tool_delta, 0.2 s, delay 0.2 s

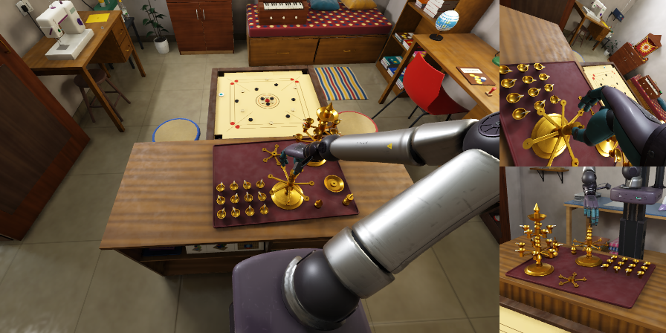R 155 692 489, 0 100 0, -62 1 79, 41, tips 15 19 124, 24 75 125, 6 75 125, -10 40 66, -21 39 60. Base. Head -6 54. Camera 1712, 0 81 58, 100 0 0

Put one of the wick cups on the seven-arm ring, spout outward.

R534507525498503429501t500499500i500500500m501499500r500500501l500500500 B500500500 E500500
